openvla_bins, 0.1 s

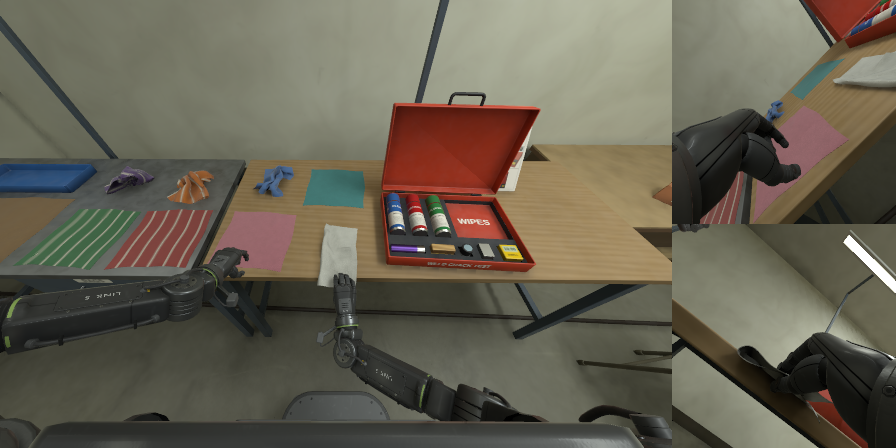R 5 172 699, -9 -40 91, -4 -91 -41, 3, tips 13 30 106, 18 46 106, 3 46 107, -11 44 103, -24 40 92. L -259 117 630, 5 37 93, -16 92 -35, 15, tips 13 -20 105, 13 -59 105, 5 -37 62, -8 -34 56, -18 -33 50. Base. Head 0 49. Camera 643, 0 -66 -75

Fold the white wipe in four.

128 128 128 128 128 128 0 129 133 126 128 125 127 128 126 127 128 128 128 128 128 128 128 128 128 128 128 128 48 128 128 128 128 128 128 128 128 128 128 128 128 128 128 128 128 128 128 128 128
